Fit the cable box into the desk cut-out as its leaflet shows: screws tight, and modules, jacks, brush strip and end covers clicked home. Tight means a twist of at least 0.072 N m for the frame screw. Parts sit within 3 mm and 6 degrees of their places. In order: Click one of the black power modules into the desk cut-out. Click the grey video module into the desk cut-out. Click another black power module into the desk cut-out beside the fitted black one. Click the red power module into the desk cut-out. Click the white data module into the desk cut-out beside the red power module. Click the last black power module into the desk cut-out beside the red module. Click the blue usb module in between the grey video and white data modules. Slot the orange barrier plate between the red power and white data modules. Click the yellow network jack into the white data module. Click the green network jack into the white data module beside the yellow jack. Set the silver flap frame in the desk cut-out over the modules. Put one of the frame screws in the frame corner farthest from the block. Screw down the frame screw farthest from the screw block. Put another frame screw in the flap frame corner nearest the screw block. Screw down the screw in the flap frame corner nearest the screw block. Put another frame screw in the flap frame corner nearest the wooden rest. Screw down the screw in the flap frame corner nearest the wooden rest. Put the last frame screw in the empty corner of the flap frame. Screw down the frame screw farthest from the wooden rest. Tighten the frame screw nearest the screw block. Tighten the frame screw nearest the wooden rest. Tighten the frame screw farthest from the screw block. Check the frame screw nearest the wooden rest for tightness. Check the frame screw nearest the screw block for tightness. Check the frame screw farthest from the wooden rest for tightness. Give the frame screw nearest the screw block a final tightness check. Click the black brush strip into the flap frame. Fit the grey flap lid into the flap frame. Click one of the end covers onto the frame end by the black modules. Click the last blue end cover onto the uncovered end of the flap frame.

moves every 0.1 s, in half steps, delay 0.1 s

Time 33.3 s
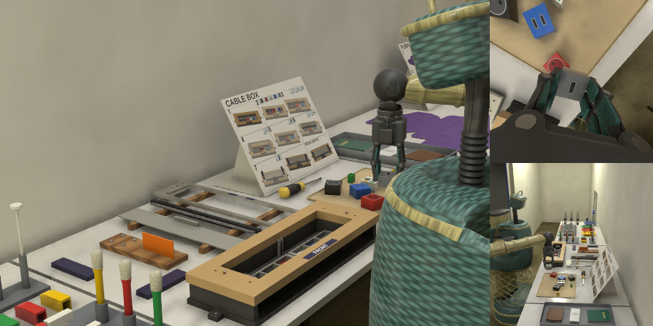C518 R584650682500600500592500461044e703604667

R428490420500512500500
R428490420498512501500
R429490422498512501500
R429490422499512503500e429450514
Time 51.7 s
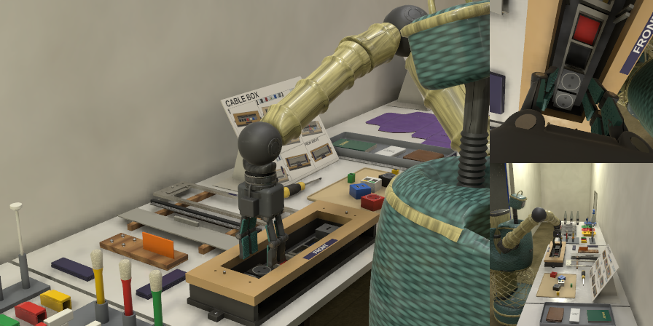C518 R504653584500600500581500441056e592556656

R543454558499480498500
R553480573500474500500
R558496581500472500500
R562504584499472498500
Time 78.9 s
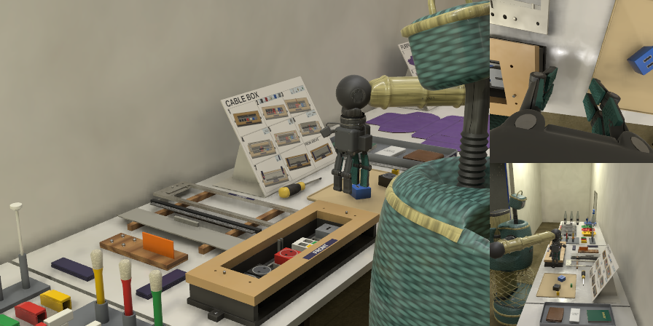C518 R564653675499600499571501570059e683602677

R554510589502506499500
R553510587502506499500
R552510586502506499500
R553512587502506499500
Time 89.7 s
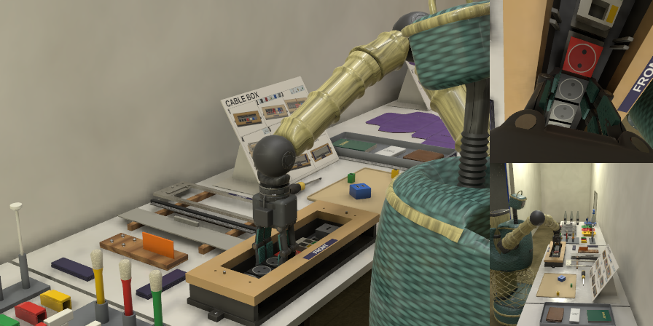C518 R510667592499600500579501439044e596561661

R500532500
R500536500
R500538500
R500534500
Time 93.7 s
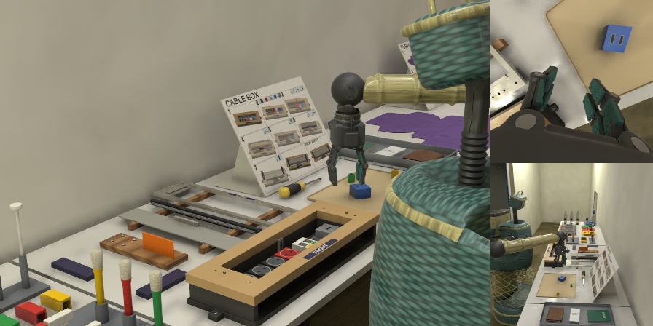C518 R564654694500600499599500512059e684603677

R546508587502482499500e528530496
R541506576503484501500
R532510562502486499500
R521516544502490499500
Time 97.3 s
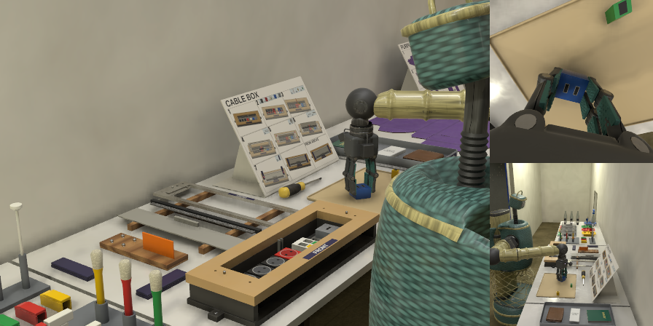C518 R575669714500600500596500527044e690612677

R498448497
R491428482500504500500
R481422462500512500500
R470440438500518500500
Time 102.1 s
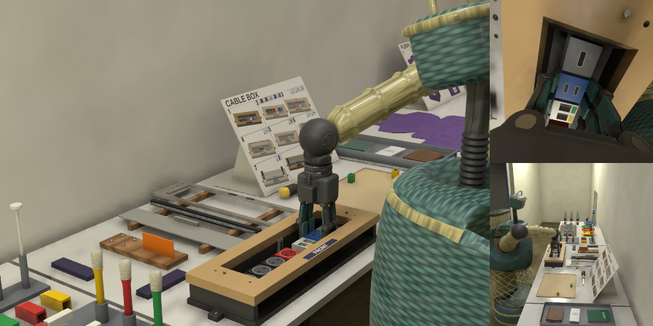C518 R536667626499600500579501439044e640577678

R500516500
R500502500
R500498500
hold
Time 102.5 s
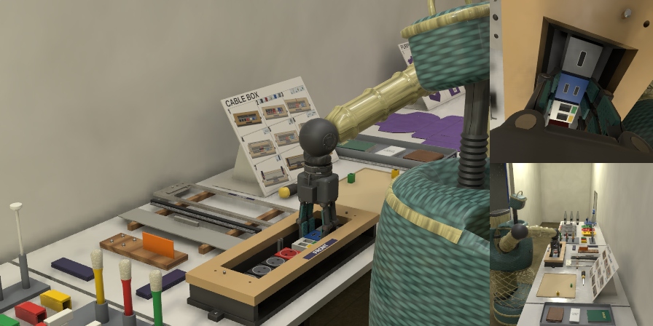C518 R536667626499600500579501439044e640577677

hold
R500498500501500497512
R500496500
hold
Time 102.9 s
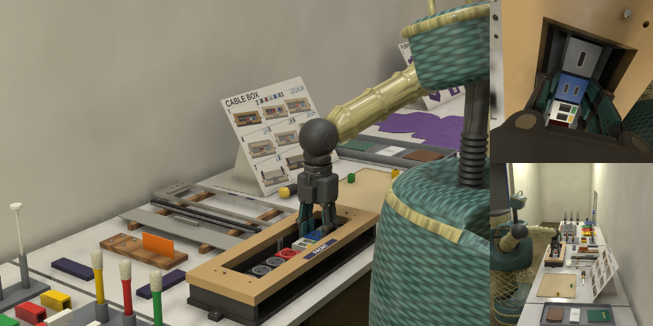C518 R536667626500600500579500438056e640577677

hold
hold
hold
hold
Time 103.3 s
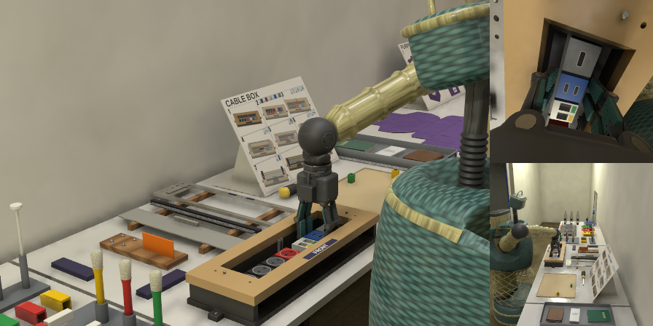C518 R536667626500600500579500439056e640576677

R499476498
R497450499
R492432498500504500500e511480488
R480428498500510500496
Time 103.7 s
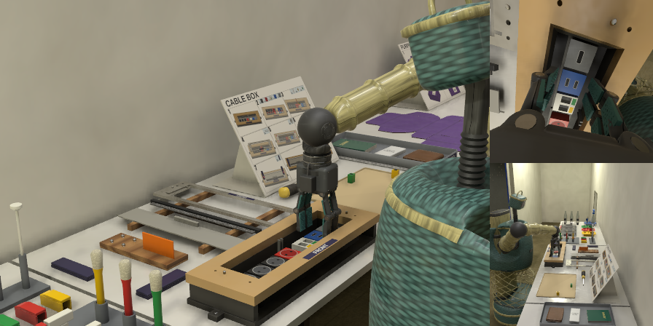C518 R535657626500600500578500438056e642573675

R460448500500518500500
R441474497500526500494
R430492497500534500500
R425500498500536500496
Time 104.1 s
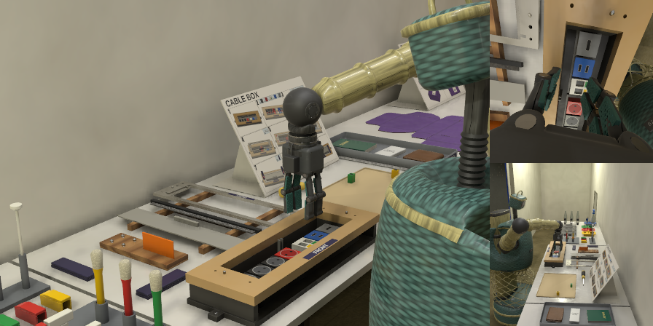C518 R523649625500600500565500424049e632567671

R424502496500538500500
R422502497501538502496
R422502497501538502500
R422500497501538502497
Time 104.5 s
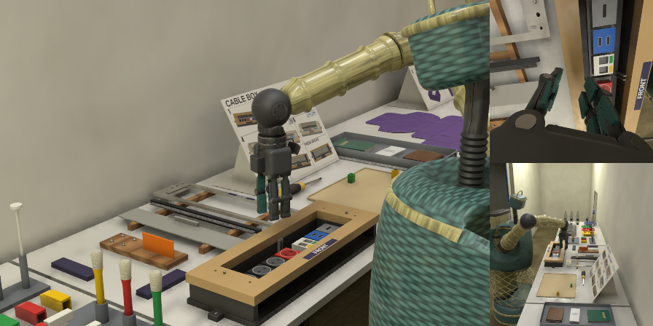C518 R506650624500600500540500408041e615562667

R422502497501536502500
R424502496501536502496
R424502496500538500500
R422502497500538500496
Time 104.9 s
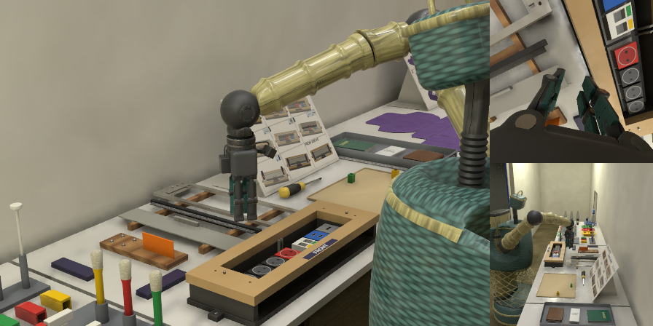C518 R492650624500600500516500401035e603559662

R422502497501538502500
R422502497503538501497
R424500496503536501500
R421502495501536502496
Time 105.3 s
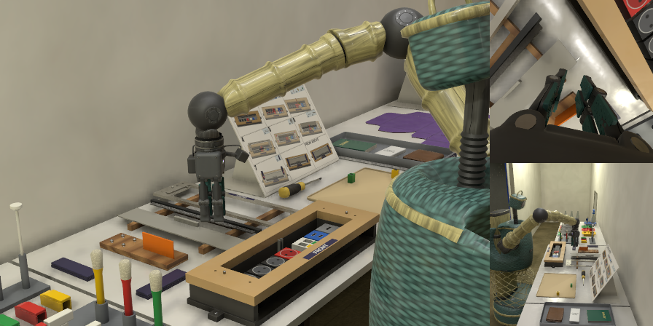C518 R472650622501600500483500401028e583558652

R422502497501538502500
R425502498501538502497
R427502497501536502500
R431500496501534502500
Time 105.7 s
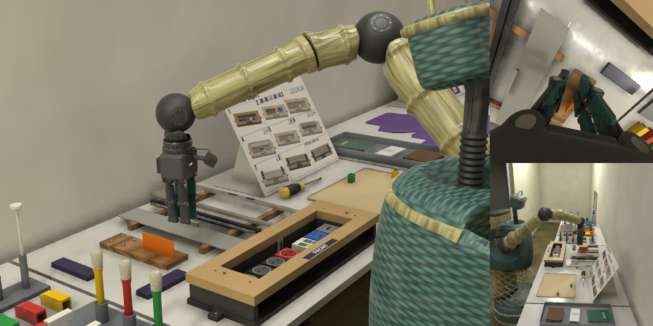C518 R457650622501600500459500409021e572559646

R442502499501528502500
R456500497501522502497
R471500499501514502500
R481500500500508500500
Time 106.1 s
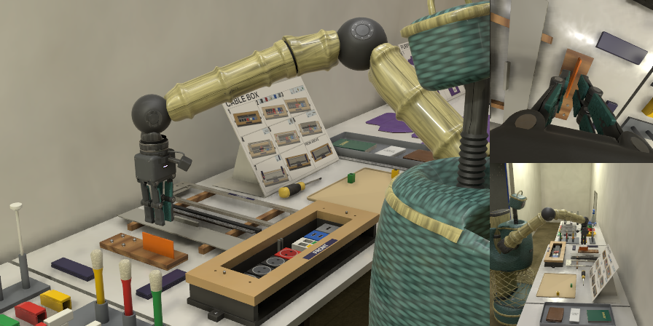C518 R445651621500600500441500419018e560561639

R492500498500504500500
R497500499
hold
hold
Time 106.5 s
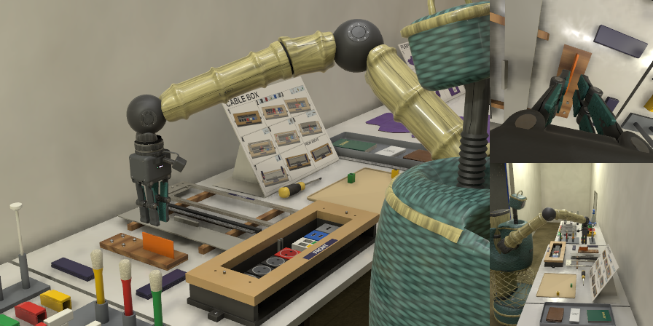C518 R444651621500600500440500420018e558562638

hold
R503520498
R505542497
R504552500
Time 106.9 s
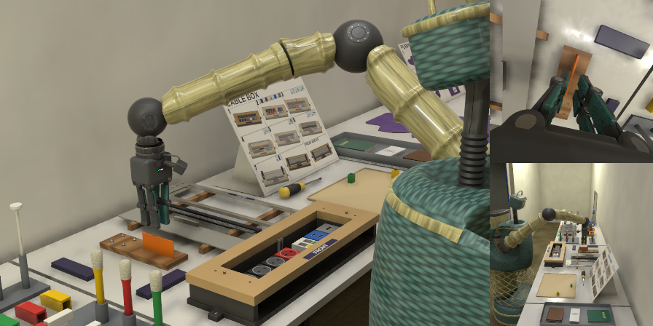C518 R444655621500600500440500420018e558563639

R503546501500502500500
R502534499
R499522498
R500512500
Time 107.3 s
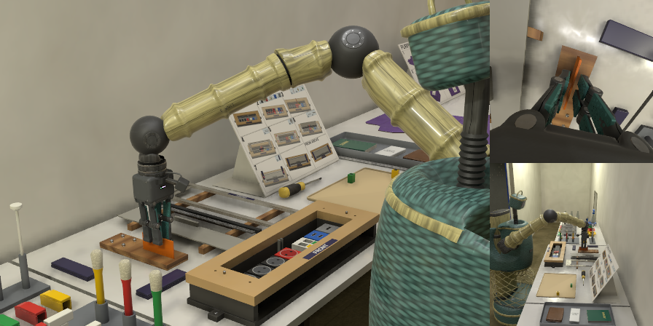C518 R444663621500600500439500421018e556566640

hold
hold
R499500498500500500482
hold
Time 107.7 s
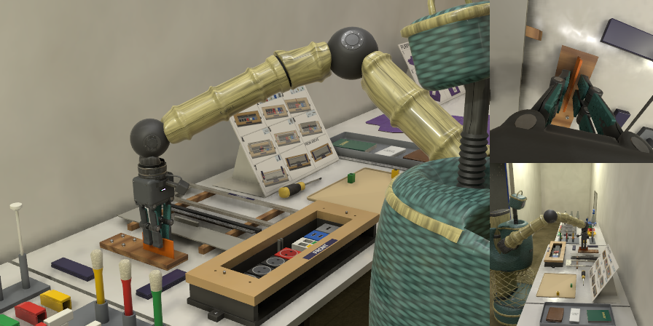C518 R445664621500600500439500421018e556566641

hold
hold
hold
hold
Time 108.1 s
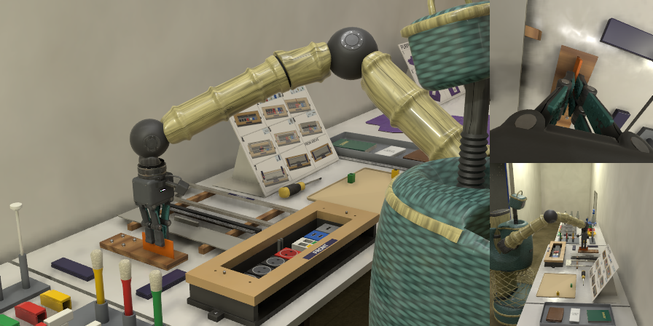C518 R444664621500600500439500421003e556566640

R502476499e507486493
R504450500e515476490
R513428499e527468495
R526420496e540460496
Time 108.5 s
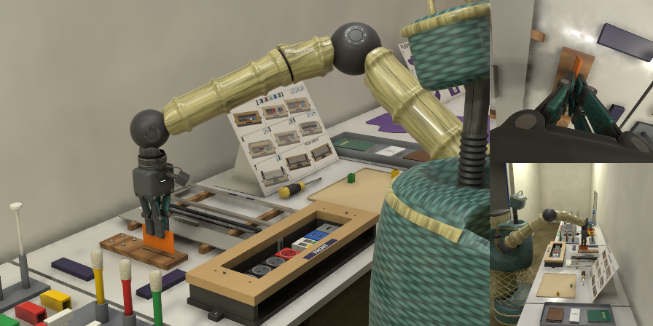C518 R446655620500600500439500421003e559562639

R551432491e558454501
R577454487e572454509
R593474486e582456514
R599488485e585462515
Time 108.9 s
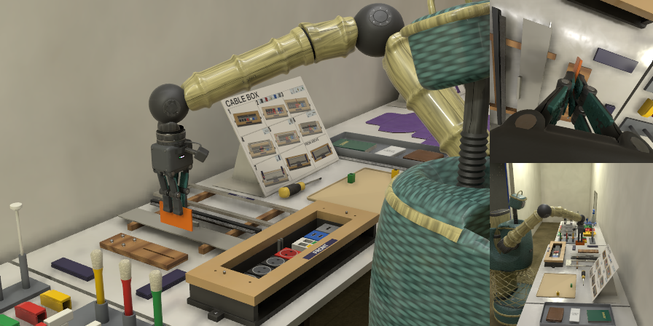C518 R461644618499600501439500421003e574551641

R601494484e586466512
R604494484e587468511
R605494483499500498500e587470511
R603494483
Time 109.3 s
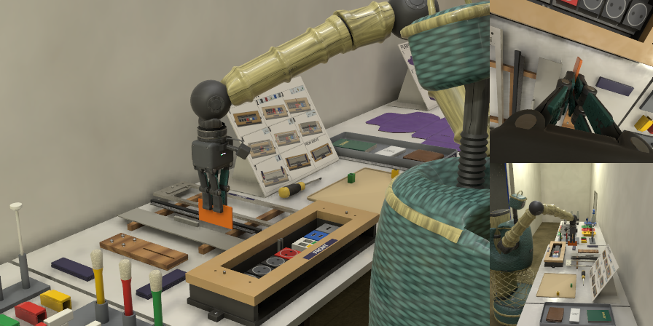C518 R484642615499600501439500421003e594544643

R603496483
R603496483
R601494484
R595494485
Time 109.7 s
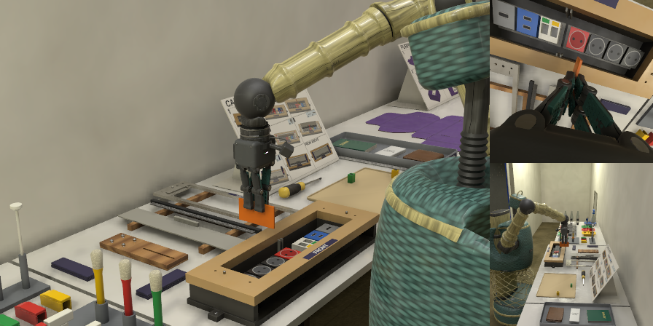C518 R506641612499600500439500421003e614540645

R581498487
R565504490
R545514493
R528524496
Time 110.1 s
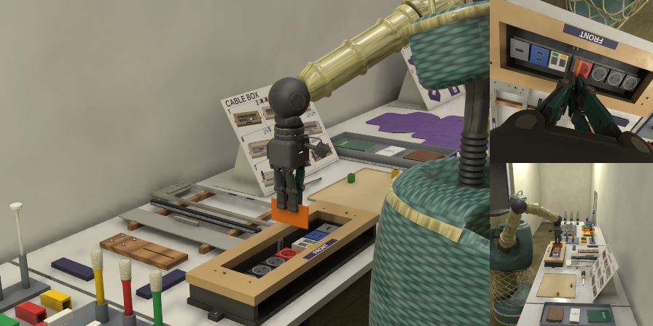C518 R521642609500600500439500421003e627539645

R515524498
R506520498
R500510500
hold
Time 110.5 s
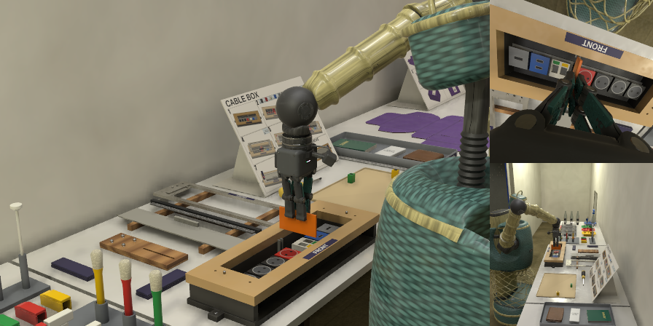C518 R523646609500600500439500421003e627539646

R499500498
hold
hold
hold
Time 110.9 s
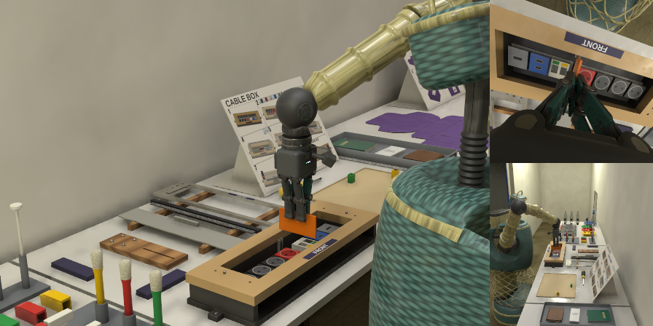C518 R523646609500600500439500421003e626539646

hold
R500502500
R499506498
R499510498
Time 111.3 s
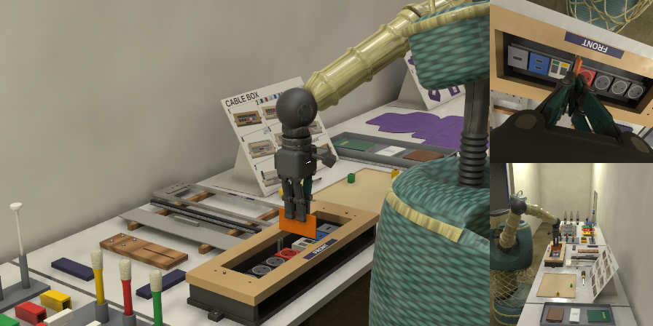C518 R523647609500600500439500421003e626539646

R499510498
R499510498
R500510500
R500510500
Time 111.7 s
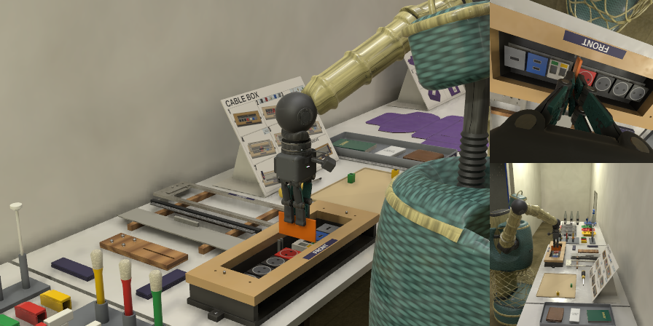C518 R523649609500600500439500421003e625540646

R500510500
R500510500
R500510500
R500510500
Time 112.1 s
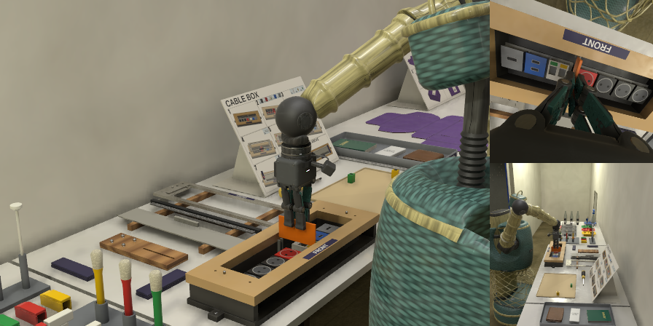C518 R523651609500600500439500421003e624540647

R499510498
R499510498
R500510500
R500510500
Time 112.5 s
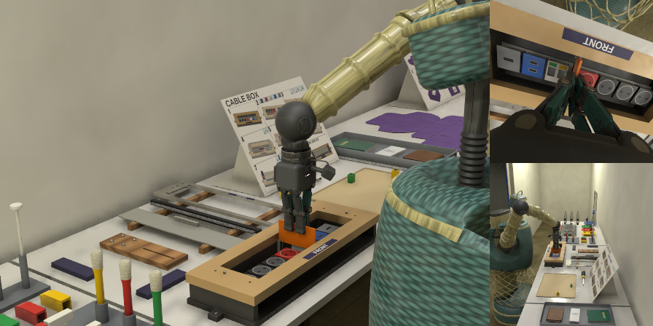C518 R523654609500600500439500421003e622541647

R500510500
R500510500
R500510500
R499510498
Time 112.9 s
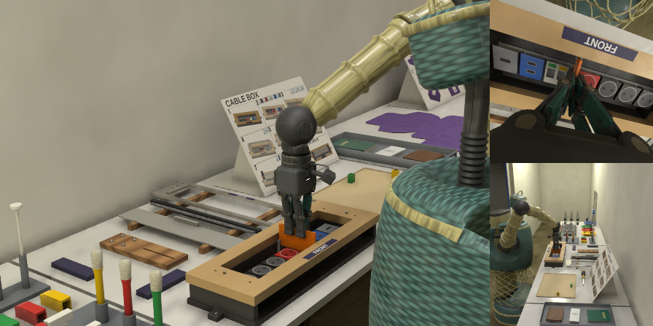C518 R523656609500600500439500421003e621541647

R499510498
R500510500
R500510500
R500510500
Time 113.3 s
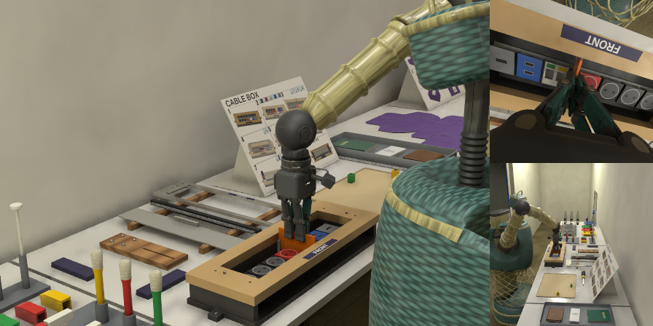C518 R523658609500600500439500421003e620541648

R502510499
R502510499
R500510500
R499510498
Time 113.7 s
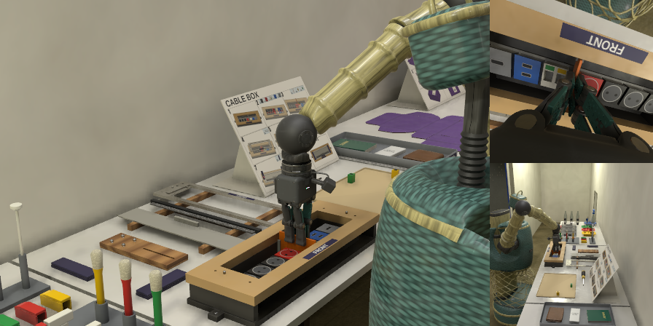C518 R523661609500600500439500421003e619542648

R499510498
R500506500
R500502500
R500500500
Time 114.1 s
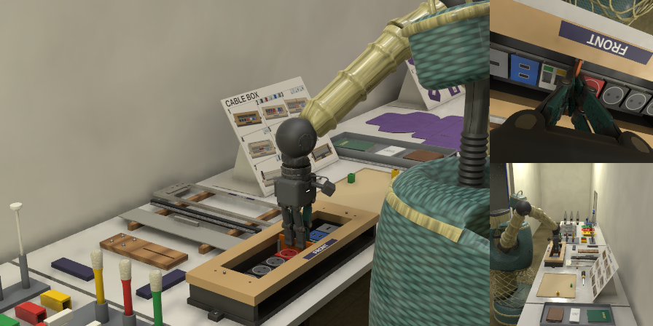C518 R523662609500600500439500421003e617542648

hold
hold
hold
hold
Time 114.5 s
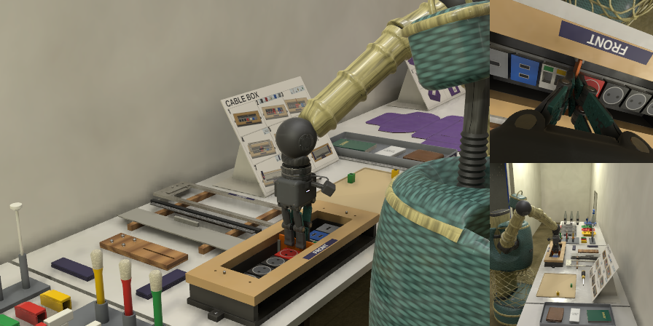C518 R523662609500600500439500421003e618542648

hold
R499498498500500500510
hold
hold
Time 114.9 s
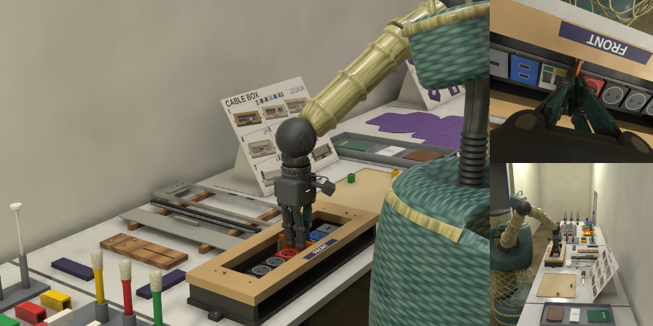C518 R523662609500600500439500421016e617542648

hold
hold
hold
hold
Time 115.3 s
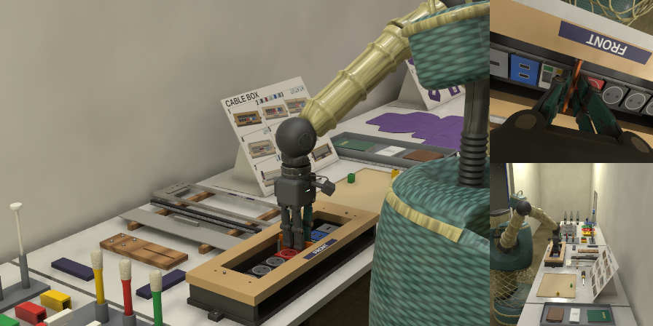C518 R523662609500600500439500421016e617542648

hold
hold
hold
hold
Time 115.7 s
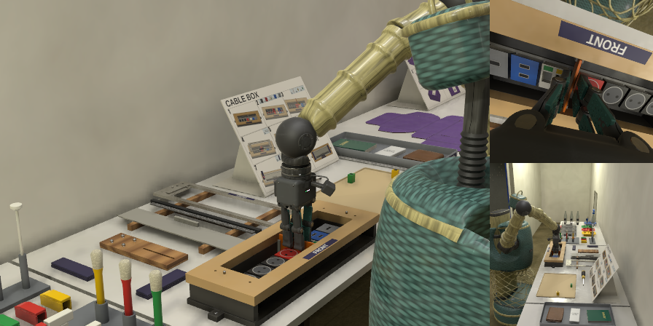C518 R523662609500600500439500421016e617542648

R501476502
R503452505498498501500
R513444520499492503500
R523450540500488500503
